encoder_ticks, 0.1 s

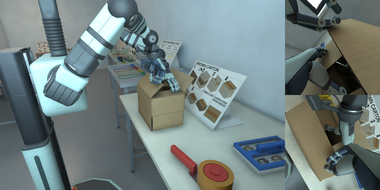R joints 140 13 60 99 62 -33 -18, 446 -54 1030, -40 -11 -91, 89 20 -41, 4, tips 13 31 105, 18 49 106, 3 47 104, -10 48 102. L joints 127 3 22 79 -25 -37 -58, 538 -18 956, 0 -5 -100, -8 100 -5, 81, tips 13 31 89, 18 -110 89, 3 -110 91, -11 -112 87. Torso joints 679. Base. Camera 146 -786 1282, 29 88 -38, 94 -33 -5
3641,2196,2731,3178,2749,1677,1847,4,13,31,105,18,49,106,3,47,104,-10,48,102,3498,2078,2296,2947,1766,1625,1390,81,13,31,89,18,-110,89,3,-110,91,-11,-112,87,679,0,0,2048

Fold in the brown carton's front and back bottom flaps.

3622,2232,2717,3223,2695,1750,1793,7,13,30,105,18,48,106,3,52,107,-10,50,102,3495,2075,2294,2946,1769,1620,1390,81,14,31,89,18,-110,89,5,-102,95,-11,-111,88,678,0,0,2048
